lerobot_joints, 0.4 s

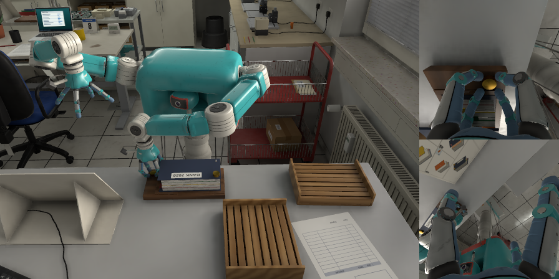R joints 100 84 -57 116 -58 107 51, 357 -302 1063, -1 2 -100, -98 -19 1, 126, tips 0 -72 124, 96 0 109, 0 72 124, -96 0 109. L joints 96 6 -82 82 -91 86 -30, 363 -88 785, 0 9 -100, -57 -82 -7, 32, tips 0 23 123, 23 0 123, 0 -22 123, -23 0 123. Torso joints 326. Base. Camera 1230 325 1583, -80 -17 -57, -19 98 -2
{"right_j1.pos": 100.3, "right_j2.pos": 84.4, "right_j3.pos": -57.2, "right_j4.pos": 115.7, "right_j5.pos": -57.9, "right_j6.pos": 107.4, "right_j7.pos": 50.7, "right_grip.pos": 100, "right_thumb_x.pos": 0.0, "right_thumb_y.pos": -72.3, "right_thumb_z.pos": 123.6, "right_index_x.pos": 96.2, "right_index_y.pos": 0.0, "right_index_z.pos": 108.5, "right_middle_x.pos": 0.0, "right_middle_y.pos": 72.3, "right_middle_z.pos": 123.6, "right_ring_x.pos": -96.0, "right_ring_y.pos": 0.0, "right_ring_z.pos": 108.8, "left_j1.pos": 95.7, "left_j2.pos": 5.8, "left_j3.pos": -81.8, "left_j4.pos": 81.7, "left_j5.pos": -90.9, "left_j6.pos": 85.9, "left_j7.pos": -29.9, "left_grip.pos": 25, "left_thumb_x.pos": 0.0, "left_thumb_y.pos": 23.0, "left_thumb_z.pos": 122.9, "left_index_x.pos": 22.8, "left_index_y.pos": 0.0, "left_index_z.pos": 123.1, "left_middle_x.pos": 0.0, "left_middle_y.pos": -21.9, "left_middle_z.pos": 122.9, "left_ring_x.pos": -23.2, "left_ring_y.pos": 0.0, "left_ring_z.pos": 123.2, "t1.pos": 326.0, "forward.pos": 0.0, "left.pos": 0.0, "turn_left.pos": 0.0}

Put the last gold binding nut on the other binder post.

{"right_j1.pos": 100.4, "right_j2.pos": 84.4, "right_j3.pos": -57.2, "right_j4.pos": 115.7, "right_j5.pos": -57.9, "right_j6.pos": 107.4, "right_j7.pos": 50.7, "right_grip.pos": 100, "right_thumb_x.pos": 0.0, "right_thumb_y.pos": -71.6, "right_thumb_z.pos": 123.7, "right_index_x.pos": 96.2, "right_index_y.pos": 0.0, "right_index_z.pos": 108.5, "right_middle_x.pos": 0.0, "right_middle_y.pos": 72.3, "right_middle_z.pos": 123.6, "right_ring_x.pos": -95.3, "right_ring_y.pos": 0.0, "right_ring_z.pos": 109.0, "left_j1.pos": 94.4, "left_j2.pos": 7.2, "left_j3.pos": -81.2, "left_j4.pos": 84.0, "left_j5.pos": -92.9, "left_j6.pos": 82.4, "left_j7.pos": -28.8, "left_grip.pos": 27, "left_thumb_x.pos": 0.0, "left_thumb_y.pos": 22.5, "left_thumb_z.pos": 122.9, "left_index_x.pos": 22.9, "left_index_y.pos": 0.0, "left_index_z.pos": 123.1, "left_middle_x.pos": 0.0, "left_middle_y.pos": -24.1, "left_middle_z.pos": 123.0, "left_ring_x.pos": -22.9, "left_ring_y.pos": 0.0, "left_ring_z.pos": 123.2, "t1.pos": 326.0, "forward.pos": 0.0, "left.pos": 0.1, "turn_left.pos": 0.0}
